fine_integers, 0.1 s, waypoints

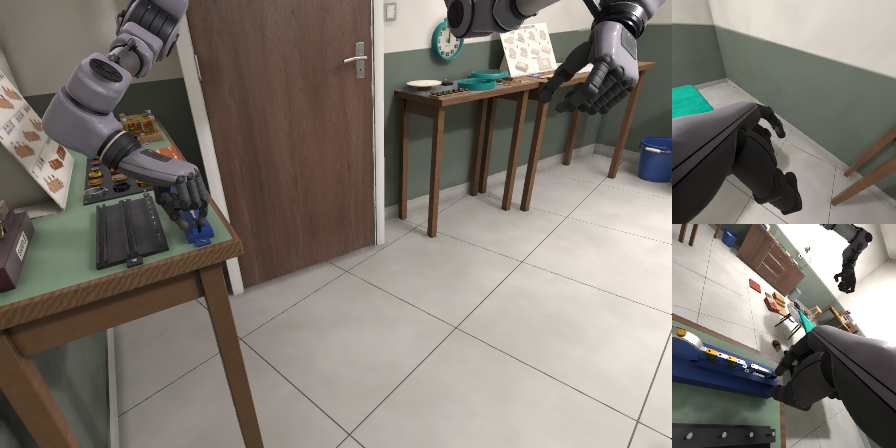R 408 -427 901, 16 10 -98, 19 97 13, 4, tips 15 33 125, 22 61 126, 5 43 74, -11 40 66, -27 37 60. L 608 107 1056, -28 -57 -77, -93 35 7, 32, tips 15 -14 109, 24 -79 111, 5 -43 74, -11 -40 66, -27 -38 59. Base. Camera 1064 -370 1197, -85 26 -47, 32 94 -6
40831,-42687,90083,3006,29716,1746,442,1509,3261,12455,2163,6066,12610,500,4339,7419,-1130,3999,6590,-2700,3739,5952,60768,10688,105625,14485,-20436,4304,3200,1517,-1393,10938,2378,-7856,11063,500,-4330,7415,-1128,-3981,6589,-2712,-3796,5921,0,0,0

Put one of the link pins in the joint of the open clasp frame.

40798,-43295,90077,3015,29722,1719,440,1512,3271,12455,2197,6069,12610,500,4340,7430,-1132,3998,6601,-2701,3738,5960,60709,10607,105557,14533,-20365,4219,3241,1525,-1385,10945,2337,-7883,11036,500,-4330,7426,-1153,-3997,6505,-2719,-3794,5929,5,-10,-1
